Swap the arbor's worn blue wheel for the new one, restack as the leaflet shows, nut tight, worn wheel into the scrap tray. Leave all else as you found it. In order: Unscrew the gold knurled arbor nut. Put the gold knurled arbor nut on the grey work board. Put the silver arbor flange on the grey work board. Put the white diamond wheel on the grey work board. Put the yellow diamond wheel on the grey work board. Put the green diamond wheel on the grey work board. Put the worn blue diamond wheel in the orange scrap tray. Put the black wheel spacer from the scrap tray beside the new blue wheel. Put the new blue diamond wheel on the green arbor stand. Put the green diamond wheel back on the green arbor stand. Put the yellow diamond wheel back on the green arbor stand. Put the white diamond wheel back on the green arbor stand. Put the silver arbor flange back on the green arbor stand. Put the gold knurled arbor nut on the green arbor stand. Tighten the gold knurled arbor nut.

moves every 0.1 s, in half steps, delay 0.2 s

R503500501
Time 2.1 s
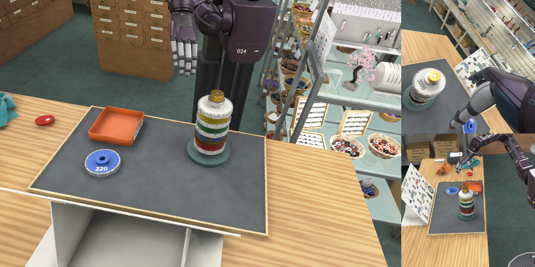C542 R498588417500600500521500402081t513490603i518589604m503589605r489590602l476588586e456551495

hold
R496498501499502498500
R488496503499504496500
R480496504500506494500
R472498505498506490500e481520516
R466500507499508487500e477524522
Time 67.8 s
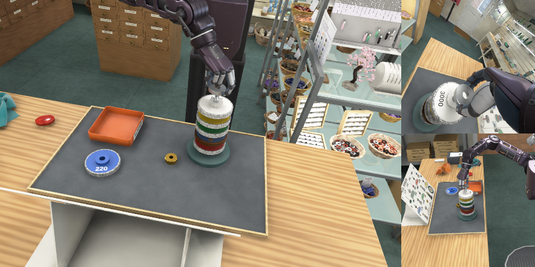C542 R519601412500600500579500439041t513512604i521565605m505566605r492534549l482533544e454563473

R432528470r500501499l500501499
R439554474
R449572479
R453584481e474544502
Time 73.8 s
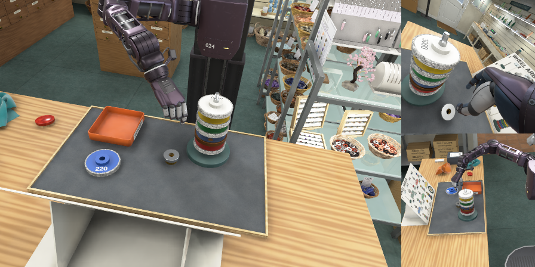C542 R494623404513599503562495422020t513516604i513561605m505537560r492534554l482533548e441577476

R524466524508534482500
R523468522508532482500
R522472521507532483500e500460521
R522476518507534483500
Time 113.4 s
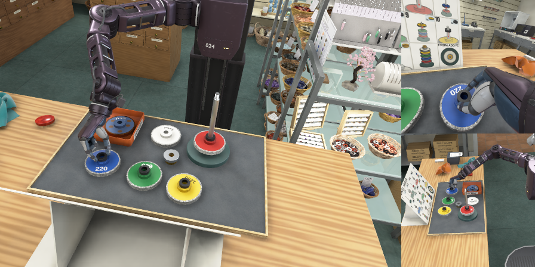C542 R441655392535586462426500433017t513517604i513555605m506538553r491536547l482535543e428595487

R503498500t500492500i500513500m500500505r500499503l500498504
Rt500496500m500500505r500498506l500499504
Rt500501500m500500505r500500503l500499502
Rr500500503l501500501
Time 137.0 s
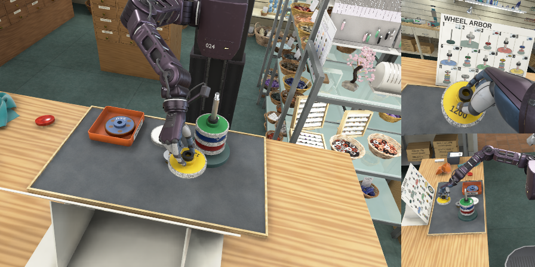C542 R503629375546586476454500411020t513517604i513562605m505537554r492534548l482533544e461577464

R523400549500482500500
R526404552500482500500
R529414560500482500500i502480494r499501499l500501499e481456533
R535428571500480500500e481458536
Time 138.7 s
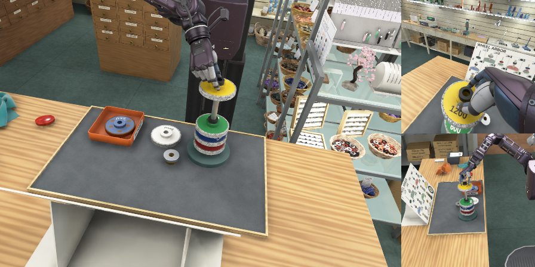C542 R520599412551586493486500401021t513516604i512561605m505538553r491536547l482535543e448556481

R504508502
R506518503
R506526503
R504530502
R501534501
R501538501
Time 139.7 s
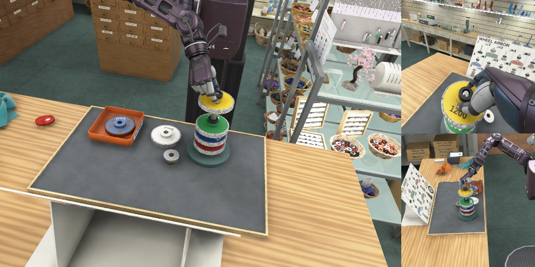C542 R520611412551586493486500401021t513516604i512561605m505538553r491536547l482535543e447561478

R503528503e497516494
R503518503e499512496
Re499506499
hold
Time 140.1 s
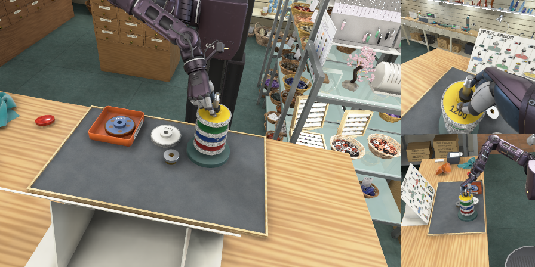C542 R520621412551586493486500401021t513516604i512561605m505538553r491536547l482535543e447566476

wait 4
R501500501t501510498i501490498
Rt499500500i500499500
Rt500498500i500502500
Rt500496500i500504500
Rt500496500i500504500
hold
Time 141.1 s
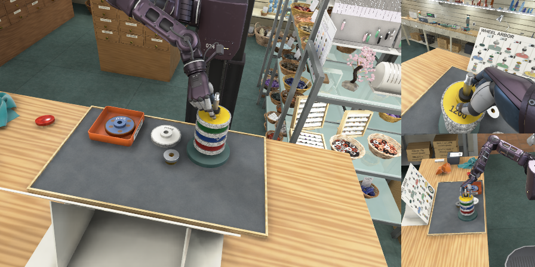C542 R520622412551586493486500401024t513514605i512563605m505538553r491536547l482535543e447567476

Rt500497500i500503500
hold
R500492503t500495500i500505500m500499504r500498502l500499501
R494476503t499496500i500505500m500498506r500498505l500498504
R477470504t499498500i500503500m500499507r500499504l500499503
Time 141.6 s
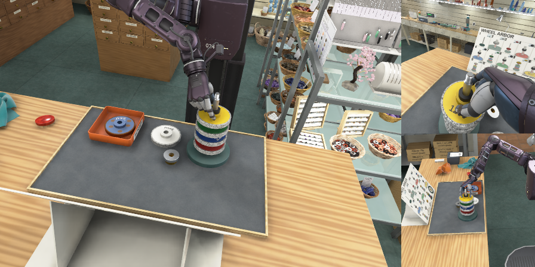C542 R520622412551586493486500401030t513510605i512567605m505538553r491536547l482535543e447567476

R457474509t499501500i501500500m500500505r500500503l500500504
R431486513500502500500i500499500m500501504r500500502l501500503e451498544
R410496519500504500500t500501500l501499503e440504556
R404518528500504500500r500500502l501499502e436518560
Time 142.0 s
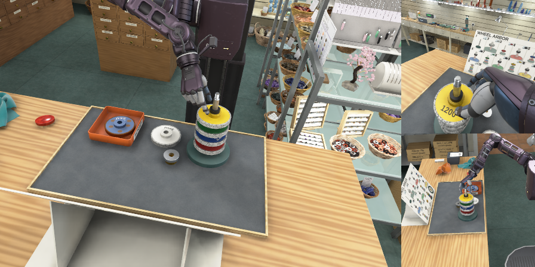C542 R513617413551586493486500401033t512508605i513571605m505536560r491534552l481534547e443565480

R415548534500506500500r500500502
R429574537l500500501
R437586538501504501500r500500502
R444592537500506500500
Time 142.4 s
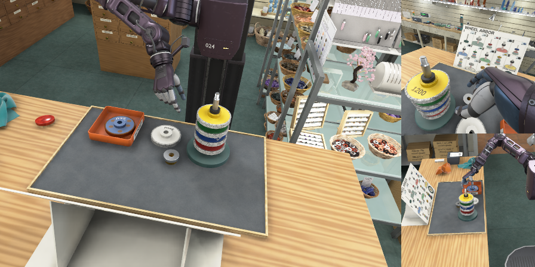C542 R494623419551585490482500402033t512508605i512570605m505537562r491534554l482532549e430569491

R450596534500506500500
R463588528e477552526
R479570516501502501500e490538509
R494542505e496524501
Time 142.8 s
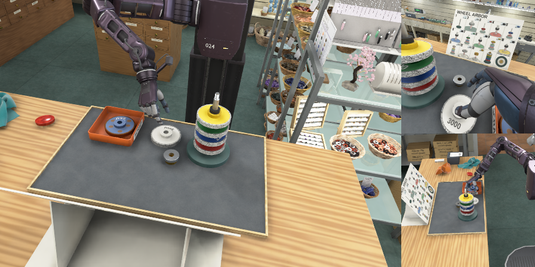C542 R482643426551586489479500402033t512508605i512570605m505537562r491534556l482533550e421583499

R501518501500502500500e500510497
Re500502500
hold
hold
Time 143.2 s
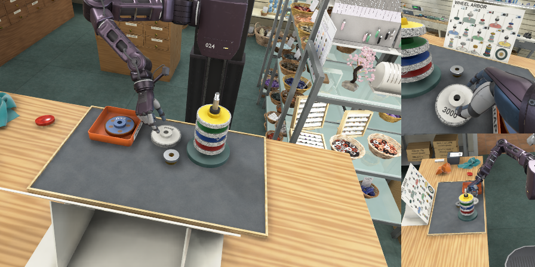C542 R480651427550586489478500403033t512508605i512570605m505537562r491534556l482533550e420588500

hold
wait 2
R511508498
R520518495i500499500
R523524493t501506500i501494500r500500499
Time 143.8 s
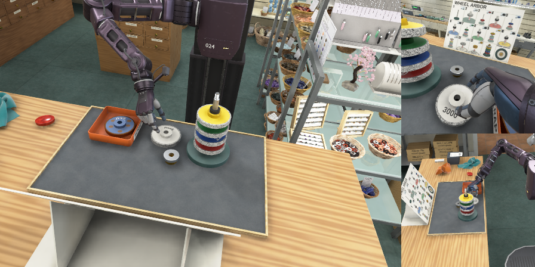C542 R480651427550586489478500403033t512508605i512570605m505537562r491534556l482533550e420589500

R519526494t500502500i500498500r501500500
R513524499t501507500i501493500m500500499r500500499
R507520502t500499500i500501500m500499500r500500501
R503510500
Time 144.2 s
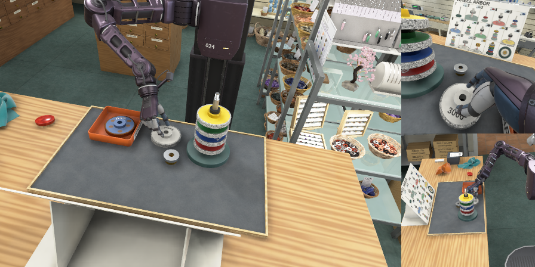C542 R484655426550586489478500403028t513512605i513567605m505537562r492534555l482533550e422592496

Rm500500501
Ri500503500
Rt499504500i500496500
hold
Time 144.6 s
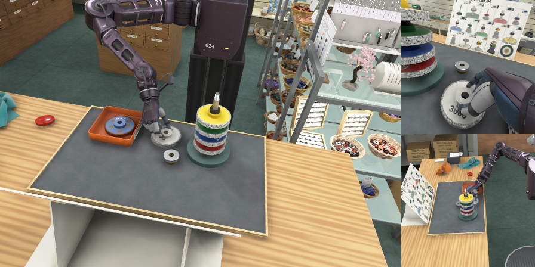C542 R485658426551586489478500403027t514512604i513567605m505536563r492534556l482533550e422594496

Rt499505500
Rt499505500i500495500
Rt499500500
Rt499501500i500499500r500500499
Rt499509499i500492499m500500499l500500499
Rt500517497i501486497m500500497r500500497l501500498
Rt501521495i502481495
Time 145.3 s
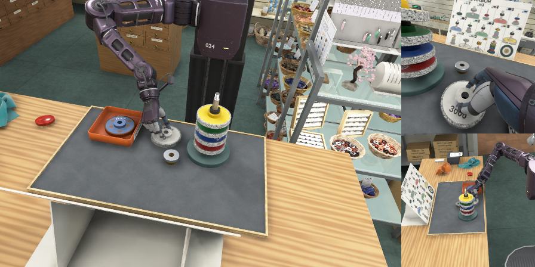C542 R485658426551586488478500403023t514514605i513563605m505537563r492534556l482533550e422594496

R501498501t500520495m500500497r500500497l501500498
R501490501t500521495i502480495m500500497l500500498
R501474501t500518496i501483496r500500498
R503454500t501516497i501485497m500500497r500500498l500500498
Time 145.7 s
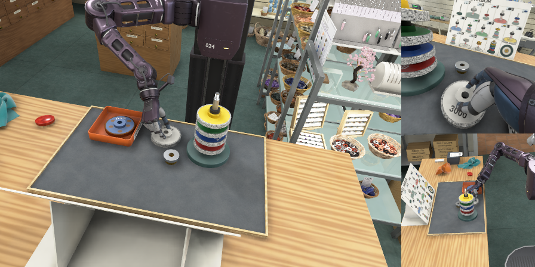C542 R485657426550586489478500403020t513517605i513562605m505537559r492534553l483533547e422594496

R503432500t502514497i501487497r500500498e500454508
R504414502t502511498i502488498m500500497r500500498l501501498e499442514
R507408499t502513497i502486497r500500498e502442514
R511408498t502516496i503484496m500500498l500501499e507448510
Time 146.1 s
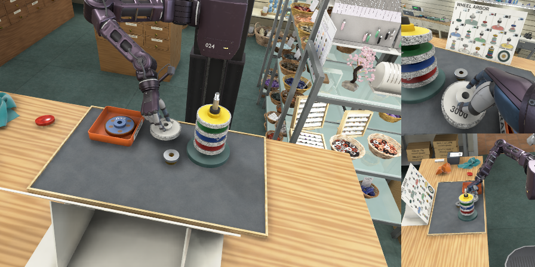C542 R485647426550586489478500403020t512517605i512562605m505537556r492533550l482533545e422588497

R517408495500498500500t501518496i502482496m500501498r500501498l500501499e510446508
R522404494t502520495i503481495e515442505
R527402491500496500500i502480494l500501499
R533398489r499501499
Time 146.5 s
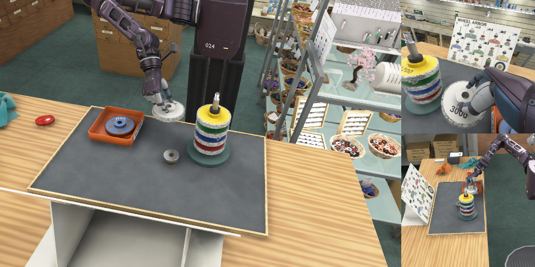C542 R487627425551585489478500402020t513517604i513562605m505537553r492534548l482534544e423576499

R539398486500494500500
R543402485
R555410480499494501500e544448477
R569426475499494501500e553450466
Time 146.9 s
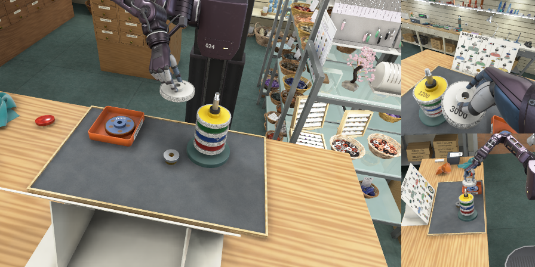C542 R494607422551586491481500402021t513516605i512561605m505538553r491535547l482535543e428565499

R585452469e562460452
R592478465500496500500e567474445
R581500470e559486452
R561510478499498499500e543496464
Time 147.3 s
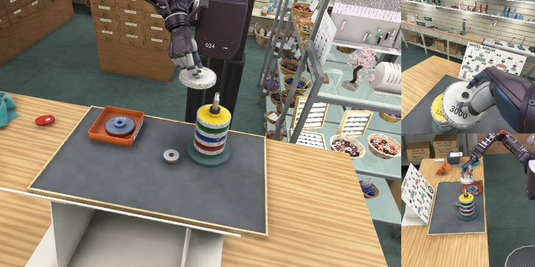C542 R508594417551586492484500401021t513516605i512561605m505538553r491535547l482535543e438555491

R536520489499498499500e525502477
R517526495
R508518500
hold
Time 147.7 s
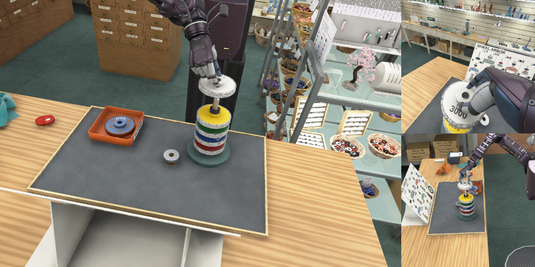C542 R519597412551586493486500401021t513516605i512561605m505538553r491535547l482535543e448553483

hold
hold
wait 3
R503508503
R503518503
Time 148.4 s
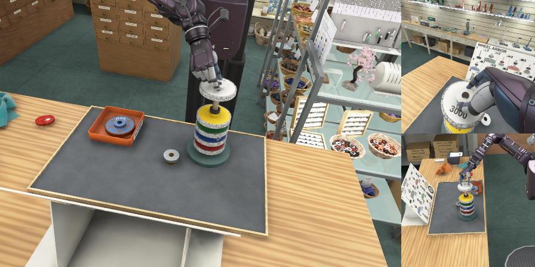C542 R520599412551586493487500401021t513516605i512561605m505538553r491535547l482535543e449554482

R503528503
R504530502
R504532502
R503534503
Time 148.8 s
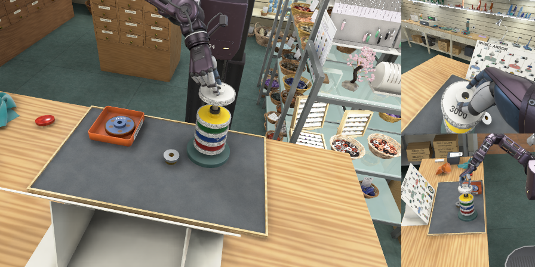C542 R520604412551586493487500401021t513516605i512561605m505538553r491535547l482535543e449556481

R501534501t501521495r500501499
R501528501
R503522503e500506494
R503516503e502504496
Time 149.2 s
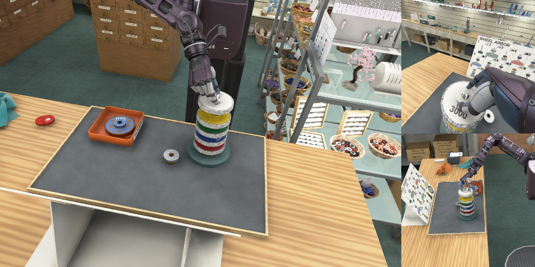C542 R520610412551586493487500401021t513516605i512561605m505538553r491535547l482535543e448559479

R503508503e501502499
hold
hold
hold
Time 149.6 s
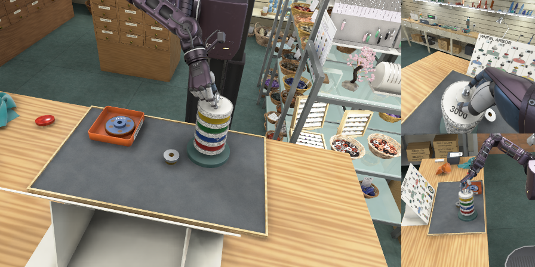C542 R520613412551586493487500401021t513516605i512561605m505538553r491536547l482535543e448560479

Rt501516497i503485497
Rt500505499i501495499
Rt500499500i500501500
Rt500497500i499503500
Rt500495500i499505500
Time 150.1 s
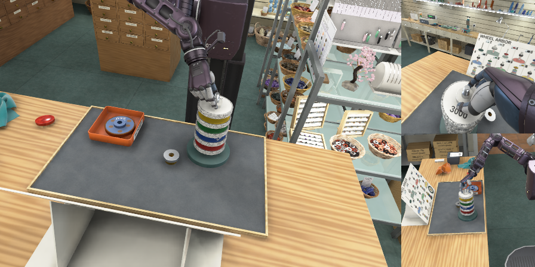C542 R520613412551586493487500401022t513516605i513562605m505538553r491536547l482535543e448560479

Rt500495500i500505500m500499504r500500503l500500502
Rt500497500i501505500m500500505r500499503l500499503
Rt500499500m500500505r500498506l501498505
R501498501t500498500i501503500m500500505r500500504l500499503
R501486501i500501500m500499504r500500503l500500503
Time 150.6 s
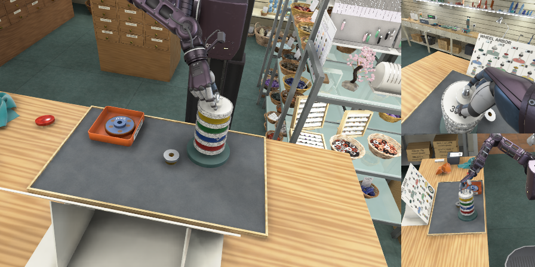C542 R520613412551586493487500401029t513511605i512568605m505537556r491535549l482535544e448560479

R501468501m500499504r500500502l500500501
R497448503r500500502l500500501
R493438504m500500501l500500501
R493442504r500500501
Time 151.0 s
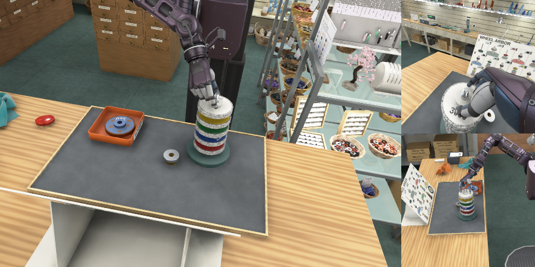C542 R520610412551586493487500401032t513509605i513570605m505536561r491534553l482534548e448559480

R493458504
R497476503r500499501e498488510
hold
hold
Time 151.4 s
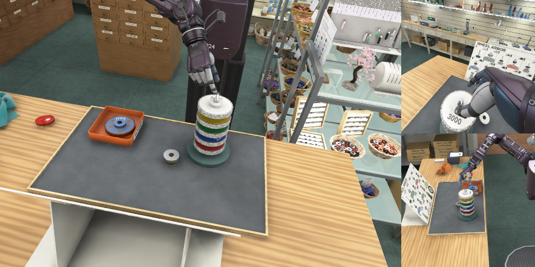C542 R518599413551586493486500401032t513509605i513570605m505536562r492534555l482534549e447555483

R503500500
hold
Rt500498500i501503500m500500503
Rt500492501i503509501m499504519
Rt500486500i505515500m499523537
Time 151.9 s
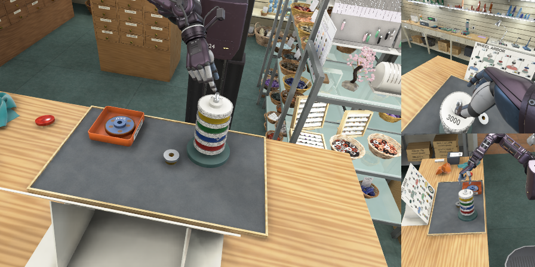C542 R517599413551586493487500401032t513509605i513570605m505536562r492534556l482534549e447554484

Rt500484499i505515499m500544538
Rt500488498i504510498m501547523
Rm501531506
Rm501515500
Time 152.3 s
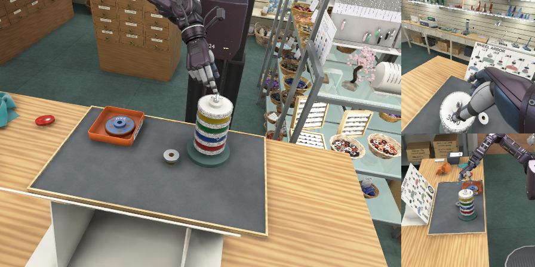C542 R518599413551586493487500401071t513493604i518587605m504566604r492534556l482534549e447554483

hold
Rm500503500
Ri501503499
R497502500t500513501i501493500m500492499l501499501
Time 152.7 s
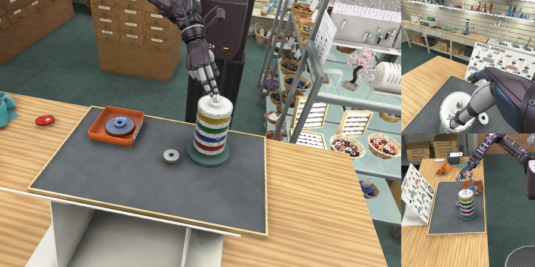C542 R518599413551586493487500401081t513489603i519586605m505589606r492534556l482534549e447554483

R485508492500496506500t500514501i501489500m500488499
R465518483499490511500t500508501i500489500m500488500
R442532472498484518500t500505500i500496500m500494501
R424544461496480522500t500505500
R419552458497476524500t500501500i500499500m500499500
